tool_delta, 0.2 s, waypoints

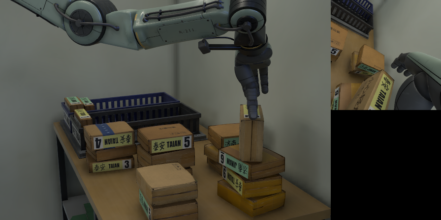R 201 281 1008, 18 98 -2, 15 -1 99, 115, tips 19 -36 135, 27 147 134, 5 148 135, -17 148 131. Base. Camera 521, 0 27 96, 100 1 0

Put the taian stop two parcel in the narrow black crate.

R503499515500501499500t500500499i500500499m500500499r500500500 B500500500
